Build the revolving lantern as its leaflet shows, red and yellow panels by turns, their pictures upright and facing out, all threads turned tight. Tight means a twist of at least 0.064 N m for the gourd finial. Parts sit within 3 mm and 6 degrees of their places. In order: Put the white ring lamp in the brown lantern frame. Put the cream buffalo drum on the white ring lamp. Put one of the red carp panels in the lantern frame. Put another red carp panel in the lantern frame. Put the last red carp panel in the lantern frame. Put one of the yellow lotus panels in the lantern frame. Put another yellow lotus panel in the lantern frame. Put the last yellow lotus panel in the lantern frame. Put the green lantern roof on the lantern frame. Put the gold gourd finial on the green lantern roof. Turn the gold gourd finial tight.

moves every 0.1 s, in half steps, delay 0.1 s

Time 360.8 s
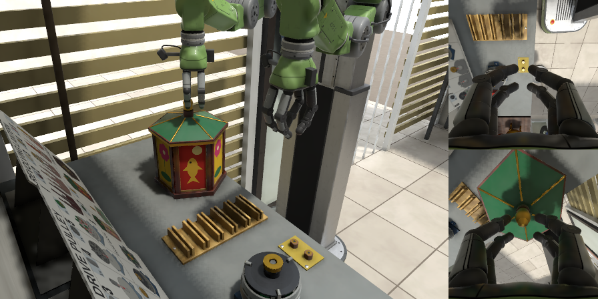C530 R481587470500600500472500596037t518473647i518527647m482526647r482474647e515542538 L534579411500600500582500557015t518515646i518484646m482485647r482515646e576544470

R493500514500402500500
R492498512500418500500
R494498508500438500500
R497498505500466500500
hold
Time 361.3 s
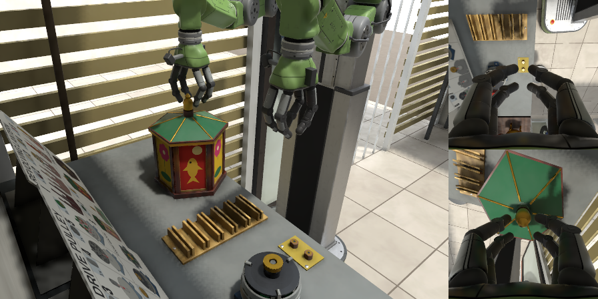C530 R479587473500600500414500551037t518473647i518527647m482526647r482474647e515539540 L534579411500600500582500557015t518515646i518484646m482485647r482515646e576544470

hold
Rt500503500i500496500m500497500r500503500
Rt500509500i500491500m500491500r500509500
Rt500512500i500487500m500488500r500512500e499508497
Rt500502499i500496499m500497499r500503499
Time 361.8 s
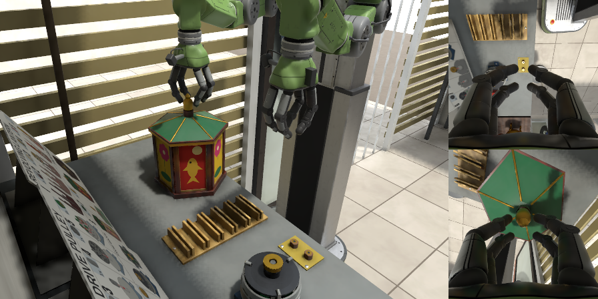C530 R479587473500600500413500550026t518479647i518521647m482521647r482479647e515539540 L534579411500600500582500557015t518515646i518484646m482485647r482515646e576544470

Rt500504498i500491496m500494497r500506497
R501500503500502500500t500508496i500485493m500490495r500510495
R504500502500518500500t500511496i500484494m500487495r500513495
R507498499500540500500
R509498495500564500500t500512496i500484495m500494498r500506498
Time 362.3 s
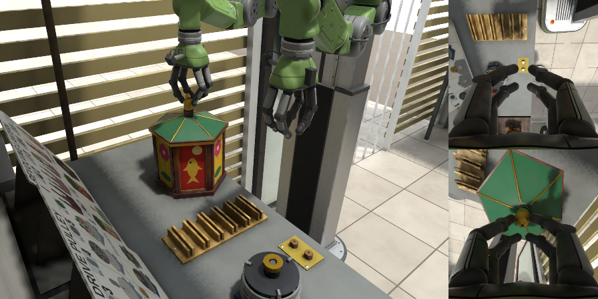C530 R480587473500600500421500562021t518481646i518518646m482507642r482493642e515540540 L534579411500600500582500557015t518515646i518484646m482485647r482515646e576544470

R508498493500584500500m500496499r500504499
R508500488500600500500
R507500486500610500500
R503500486500614500500
R499500484497614501500
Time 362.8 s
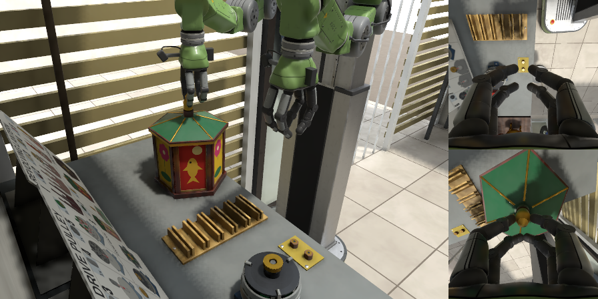C530 R481587469500600501492499600021t518481646i518518646m482507642r482494642e514545536 L535579411500600500582500557015t518515646i518484646m482485647r482515646e576544470

R495500487497614501500e493510483
R493500488498614499500e490504484 Le498498499
R489500490500616500500e490502484 Le498496499
R486500493500614500500
R485500495498614499500e489500490
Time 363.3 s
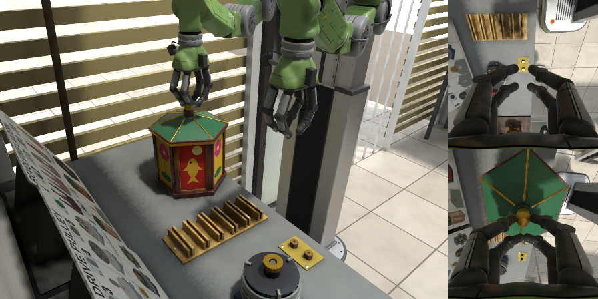C530 R479587465500600500589500546021t518482646i518518646m482507642r482494642e511547531 L534579411500600500582500557015t518515646i518484646m482485647r482515646e576544470

R485500499498616499500e492494494
R483500503500616500500e491498496
R483500507500616500500e493504496
R486500511499614502500e496504503
R487500514499614502500e497502505
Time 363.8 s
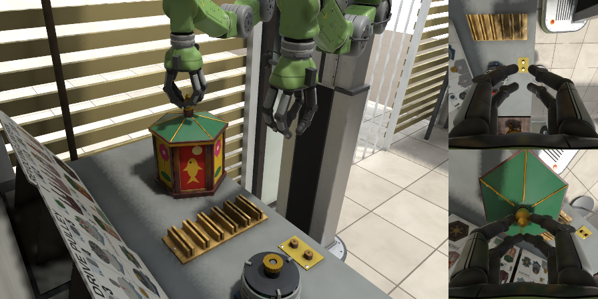C530 R475587465500600500588500452021t518481646i518518646m482507642r482494642e509547531 L534579411500600500582500557015t518515646i518484646m482485647r482515646e576544470

R489500517500616500500e498502508
R493500519498616499500e500504509
R497500521500616500500e503504513
R499500520500614500500e503502513
R504500520500614500500e505502513
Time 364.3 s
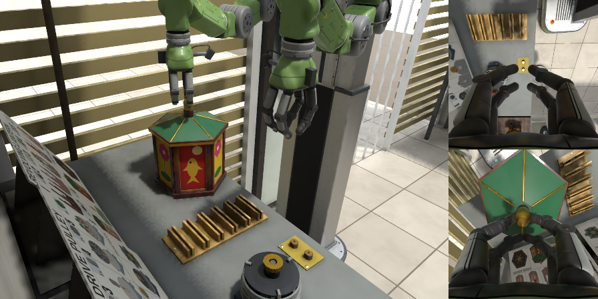C530 R473587469500600500500500400021t518481646i518518646m482507642r482494642e509547534 L534579411500600500582500557015t518515646i518484646m482485647r482515646e576544470

R507500517500612500500e505504513
R510500516500608500500e507502512
R511500514500600500500e508504511
R511500510500582500500e506508505
R508500506500562500500
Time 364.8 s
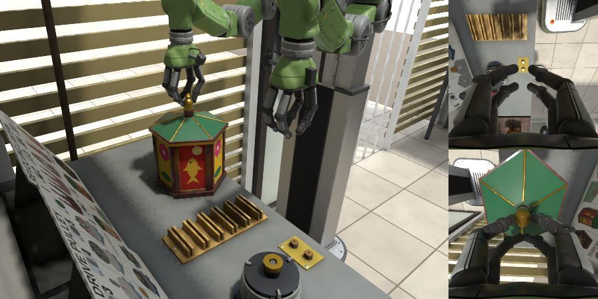C530 R475588473500600500417500445021t518481646i518518646m482507642r482494642e511549537 L534579411500600500582500557015t518515646i518484646m482485647r482515646e576544470

R505500504500534500500
hold
R501500503500502500500
hold
hold
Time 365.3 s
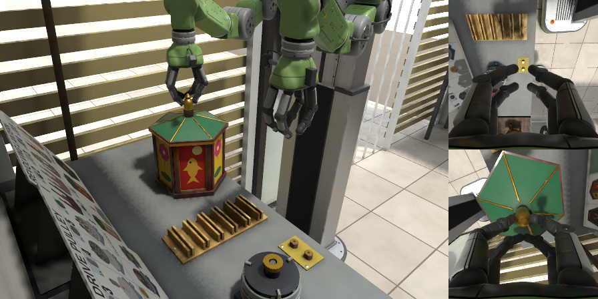C530 R475587473500600500406500465021t518481646i518518646m482507642r482494642e512550537 L534579411500600500582500557015t518515646i518484646m482485647r482515646e576544470

Rt500509497i500487496m500497499r500503499
Rt500503499i500496499m500499500r500501500
Rt500499500i500501500m500501500r500499500
R501500503500496500500t500499500i500501500m500501500r500499500
R497502501500480500500t500498500i500502500m500502500r500498500
R496500500500460500500t500498500i500502500m500503500r500497500
R493500496500438500500t500494500i500505500m500509501r500491501
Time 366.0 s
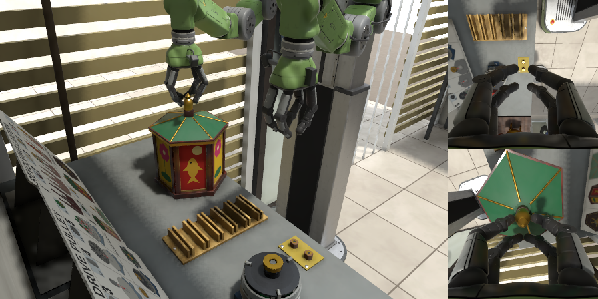C530 R475588473500600500416500446028t518478646i518522647m482510643r482490643e511549537 L534579411500600500582500557015t518515646i518484646m482485647r482515646e576544470

R492498494500416500500t500493500i500506500m500513503r500486503
R492498489500400500500t500497500i500504500m500513503r500487503
R493498488500390500500m500510502r500490502
R495498487500386500500m500506501r500494501
R501498485500386500500
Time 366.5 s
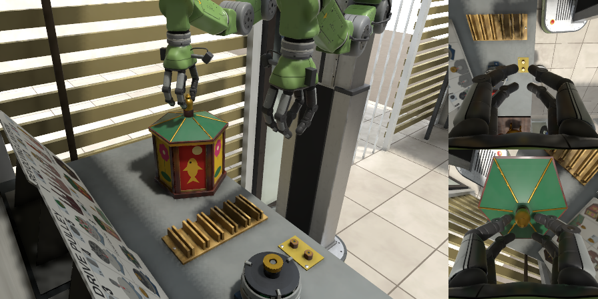C530 R473588470500600500487500401036t518474646i518526647m482524646r482475646e510544534 L534579411500600500582500557015t518515646i518484646m482485647r482515646e576544470

R505500485500384500500m500502501r500498501
R507498486498386499500
R510498489498386499500
R513498491500386500500
R516500495500386500500
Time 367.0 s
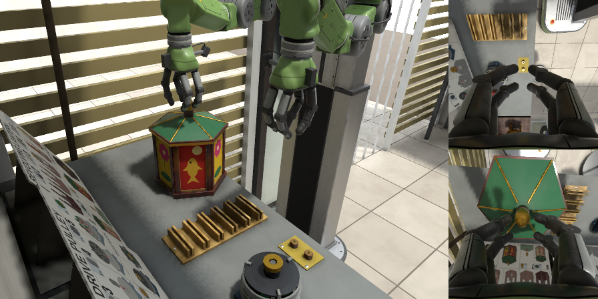C530 R475588465500600501581500441036t518474646i518526647m482527647r482473647e510539532 L534579411500600500582500557015t518515646i518484646m482485647r482515646e576544470

R517498497498384499500e507492499
R518498500500384500500e506502501
R516500503500386500500e507506504
R516500508500386500500e508508506
R517498511500384500500e509508509
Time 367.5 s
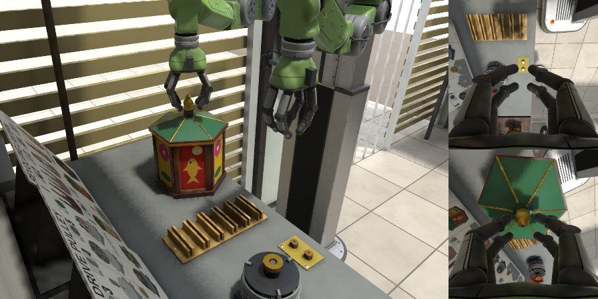C530 R479588465500600501590500544036t518474646i518526647m482527647r482473647e512538533 L534579411500600500582500557015t518515646i518484646m482485647r482515646e576544470

R514498513500386500500
R512500517498386499500
R509500518498384499500
R504498520500386500500
R499498520502386501500
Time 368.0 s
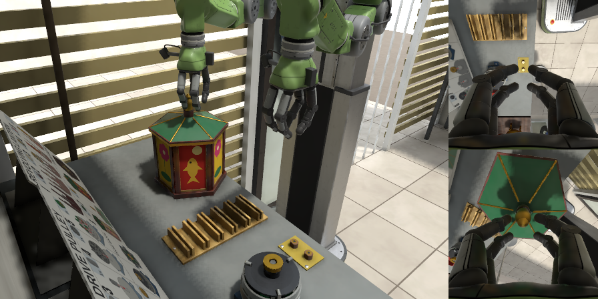C530 R482588469500600500504500600036t518474646i518526647m482527647r482473647e515536538 L535579411500600500582500557015t518515646i518484646m482485647r482515646e576544470

R497500521500386500500
R494500517500392500500
R493500514500400500500
R494498513501418498500
R495500511501438498500
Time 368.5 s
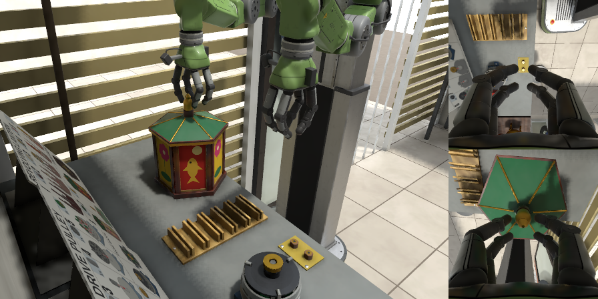C530 R480588473500600500422500562036t518474646i518526647m482527647r482473647e515538540 L534579411500600500582500557015t518515646i518484646m482485647r482515646e576544470

R497500505500466500500
hold
hold
R501498503
Rt501502500i500496500m500497500r500503500
Rt501508500i500491500m500492500r500509500e497506496
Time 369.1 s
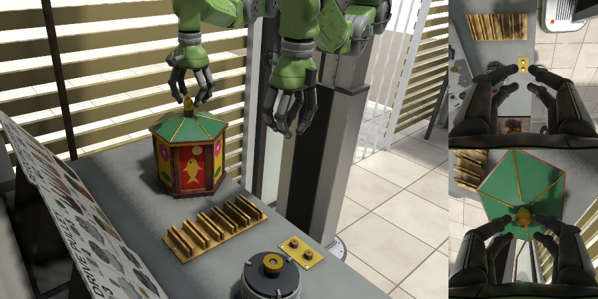C530 R479588473500600500413500550035t518474646i518526647m482526647r482474647e515538541 L534579411500600500582500557015t518515646i518484646m482485647r482515646e576544470

R501496503t500512500i500487500m500488500r500512500
Rt500510500i500494500m500489500r500511500
R502496501500498500500t500499500i500499499m500495500r500506500
Rt500504498i500491497m500498499r500503499
R501498503500504500500t500508496i500484494m500493496r500507496
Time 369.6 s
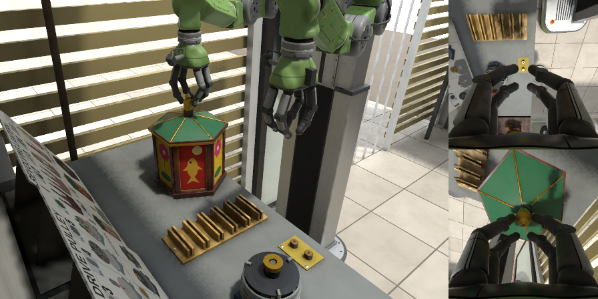C530 R479588473500600500413500549024t519480647i518521648m482514647r482486647e515538540 L534579411500600500582500557015t518515646i518484646m482485647r482515646e576544470

R504500502500520500500t500513496i500479493m500487494r500513494
R505500498499540502500t500514495i500480492m500488494r500512494
R507498495499564502500m500493497r500507497
R509500491500584500500
R508500488500600500500
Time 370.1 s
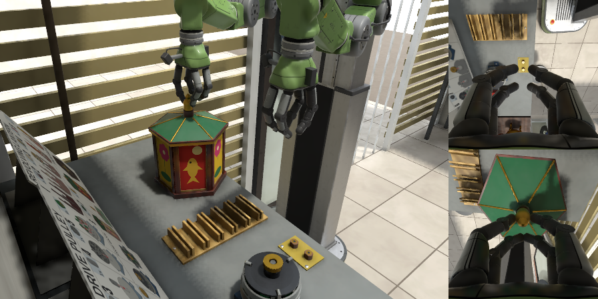C530 R481588471500600500452500588021t518482647i518519647m482506643r482494643e515541539 L535579411500600500582500557015t518515646i518484646m482485647r482515646e576544470

R506500487500610500500
R503500486500614500500
R501500485500614500500
R495500487497614501500
R493500488497616501500e491510482
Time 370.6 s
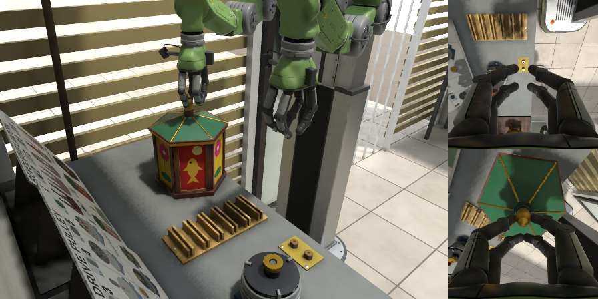C530 R481588467500600500543500590021t518482647i518519647m482506643r482494643e513547534 L534579411500600500582500557015t518515646i518484646m482485647r482515646e576544470

R489500490500616500500e490498484
R488500492500614500500
R485500495500614500500e490504488
R485498499498614499500e490498493
R485500504497616501500e491502496
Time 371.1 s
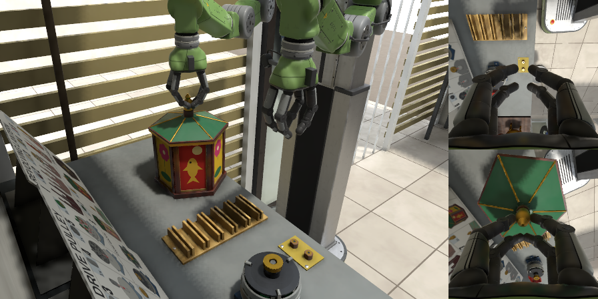C530 R477588464500600500600500505021t518481647i518518647m482506643r482494643e510547531 L534579411500600500582500557015t518515646i518484646m482485647r482515646e576544470

R483500507499616502500e493502496
R486500511500616500500e494500499
R487500514500614500500e494500504
R490500515500616500500e498502508
R493500519500616500500e500502509
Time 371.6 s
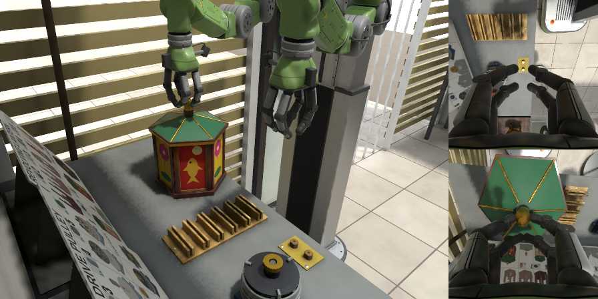C530 R473588467500600500551501414021t518481647i518518647m482506643r482494643e509547531 L534579411500600500582500557015t518515646i518484646m482485647r482515646e576544470

R497500519500614500500e501502512
R501500521499614502500e505502513
R504500520499614502500e506504514
R509500518500616500500e506504514
R510500516498608499500e507502512
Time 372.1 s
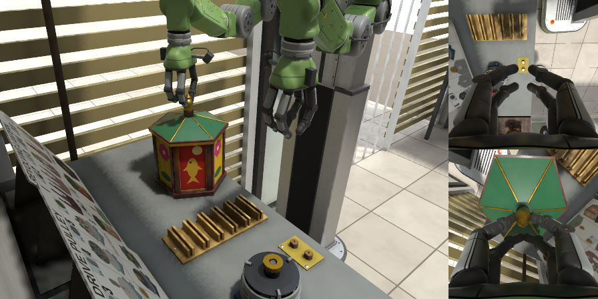C530 R473588471500600500449500414021t518481647i518519647m482506643r482494643e510548535 L534579411500600500582500557015t518515646i518484646m482485647r482515646e576544470

R512500512500598500500e506506510
R511500510500582500500e505508504
R510500507500562500500
R507500504500534500500
R504500502500512500500
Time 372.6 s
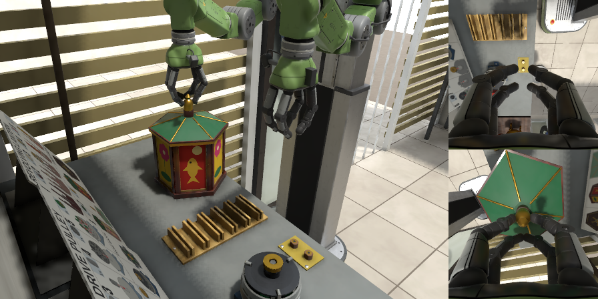C530 R476588473500600500407500464021t518482647i518519647m482506643r482494643e512549537 L534579411500600500582500557015t518515646i518484646m482485647r482515646e576544470

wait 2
Rt500507498i500490497m500497499r500503499
R501500503500500500500t499500500i500499500m500499500r500501500
Rt500499500i500501500m500501500r500499500
R499500502500496500500t500498500i500501500m500502500r500498500
R497500501500480500500t500498500i500502500m500502500r500498500
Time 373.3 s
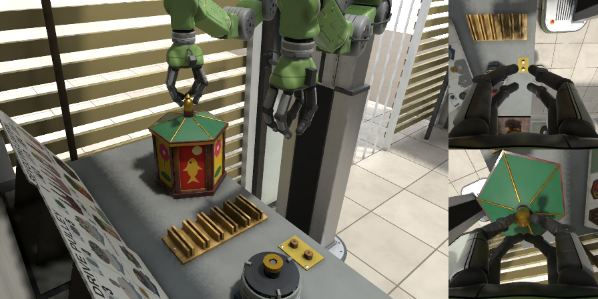C530 R476588473500600500407500463025t518480647i518521647m482508643r482493643e511549537 L535579411500600500582500557015t518515646i518484646m482485647r482515646e576544470

R496498500499460502500t500497500i500502500m500503500r500497500
R493498496499436502500t500493500i500507500m500513502r500487502
R492500494500416500500t500494500i500505500m500514503r500485503
R492498489500402500500t500498499i500503499m500513502r500487502
R493498488500390500500m500508501r500492501
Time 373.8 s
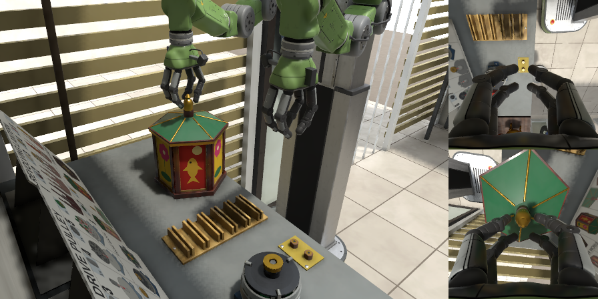C530 R473588471500600500456500410037t518473647i518526647m482523646r482477646e511546536 L534579411500600500582500557015t518515646i518484646m482485647r482515646e576544470

R495498487500386500500m500504501
R498498486499386502500m500502501r500497501
R503498486499384502500
R507498486500386500500
R511498487500386500500
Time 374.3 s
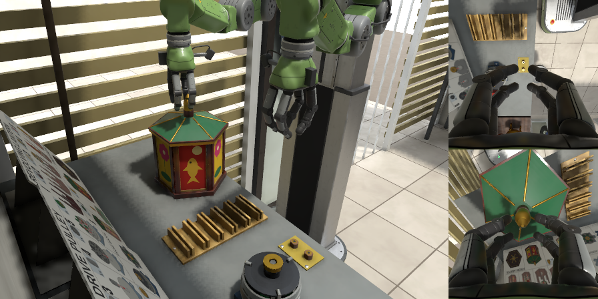C530 R474588466500600500559500419036t518474646i518526646m482526647r482474647e510541533 L534579411500600500582500557015t518515646i518484646m482485647r482515646e576544470

R513498491500384500500
R514498494500386500500
R517500497500386500500e505498498
R518500500500386500500e506506501
R519498503500386500500e507506504
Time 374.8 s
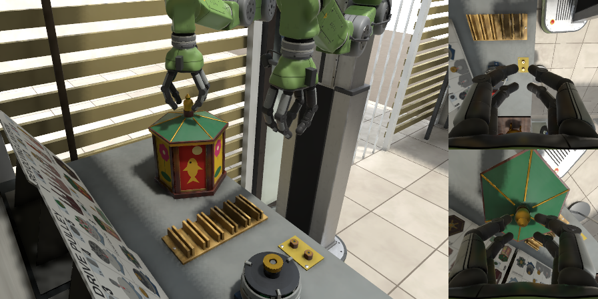C530 R477588465500600500600500502036t518474646i518526646m482526647r482473647e511539533 L534579411500600500582500557015t518515646i518484646m482485647r482515646e576544470

R517498506500386500500e506508505
R516500512500384500500
R514498516500384500500
R512498517500386500500
R507500517500384500500
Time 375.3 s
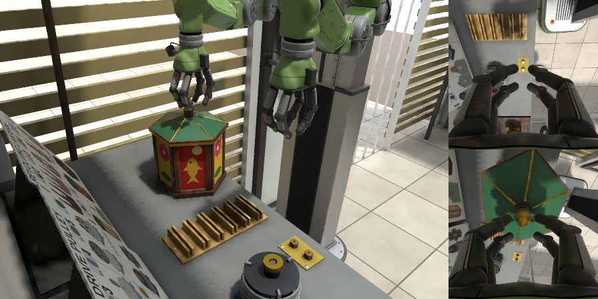C530 R481588467500600500546500589036t518474646i518526646m482526647r482473647e514537536 L535579411500600500582500557015t518515646i518484646m482485647r482515646e576544470

R505500518500384500500
R501498521500386500500
R498500521502386501500
R494500517502392501500
R493500514500402500500
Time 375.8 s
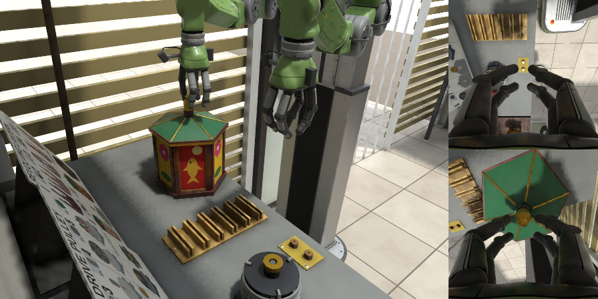C530 R481588471500600500445500584036t518474646i518526646m482526647r482473647e515538540 L534579411500600500582500557015t518515646i518484646m482485647r482515646e576544470

R492498512500418500500
R493498510500438500500
R497498505500466500500
R501500503500488500500
R501500503
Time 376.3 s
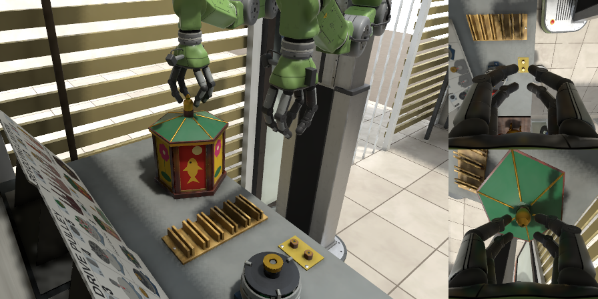C530 R479588473500600500413500549036t518474646i518526646m482526647r482473647e515539541 L534579411500600500582500557015t518515646i518484646m482485647r482515646e576544470

hold
Rt500502500i500497500m500497500r500503500
Rt500507500i500492500m500492500r500509500e497506496
Rt500511500i500488500m500488500r500512500
Rt500510501i500489500m500490500r500510500e496510494
Rt500502499i500494498m500495498r500505498e496510494
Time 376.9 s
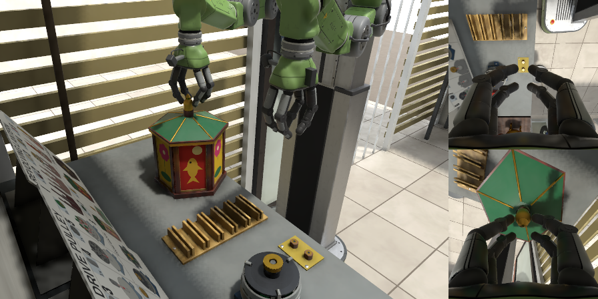C530 R479588473500600500413500549023t518481647i518520648m482516647r482484647e515540540 L534579411500600500582500557015t518515646i518484646m482485647r482515646e576544470

Rt500508495i500485493m500490494r500511494e496512494
R501500503500504500500t500514493i500477489m500483491r500517491
R504498500500520500500i500478490m500486493
R507498499500538500500t500516494i500477490m500489496r500510496
R509498495500562500500r500510496
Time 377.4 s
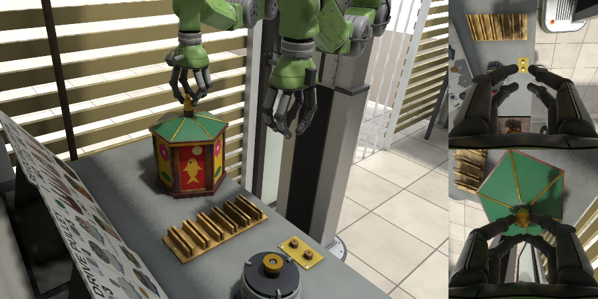C530 R480588473500600500419500558021t518481646i518518646m482506641r482494641e515542540 L534579411500600500582500557015t518515646i518484646m482485647r482515646e576544470

R511498492500584500500
R510498489500600500500
R507498486500610500500
R503498484500614500500
R501498485499614502500e492510480
